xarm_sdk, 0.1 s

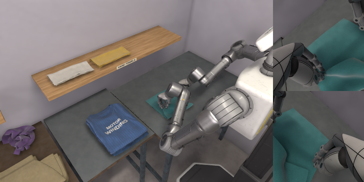R 526 -132 64, -19 -1 -98, 98 8 -19, 0, tips 19 53 132, 25 61 136, 6 54 133, -11 55 131. L 524 50 61, -18 1 -98, -98 8 18, 0, tips 18 -44 133, 25 -59 135, 6 -60 134, -12 -56 132. Base. Camera -128 865 1139, 57 -48 -67, -64 -77 0
right.set_servo_cartesian([526.1, -131.6, 64.1, -169.1, -0.2, 94.7])
right.set_gripper_position(0)
right.move_thumb(19.2, 52.9, 131.7)
right.move_index(24.8, 61.2, 135.7)
right.move_middle(5.8, 53.8, 133.4)
right.move_ring(-11.2, 55.3, 131.0)
left.set_servo_cartesian([523.6, 50.4, 60.7, 169.4, -0.2, -94.9])
left.set_gripper_position(0)
left.move_thumb(17.6, -44.5, 133.1)
left.move_index(25.3, -59.3, 134.9)
left.move_middle(6.2, -59.9, 134.2)
left.move_ring(-11.8, -55.7, 131.5)
base.move(0.0, 0.0, 0.0)

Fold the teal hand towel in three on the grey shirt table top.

right.set_servo_cartesian([535.1, -131.2, 45.7, -167.2, -0.2, 94.6])
right.move_thumb(19.7, 66.3, 125.3)
right.move_index(22.7, 47.9, 130.2)
right.move_middle(5.7, 51.3, 132.2)
right.move_ring(-11.1, 55.4, 131.0)
left.set_servo_cartesian([533.2, 51.0, 43.5, 167.7, -0.3, -95.2])
left.move_thumb(19.7, -62.6, 125.0)
left.move_index(22.9, -47.7, 130.0)
left.move_middle(6.0, -54.3, 132.0)
left.move_ring(-11.8, -55.6, 131.5)
base.move(0.0, -0.2, 0.0)
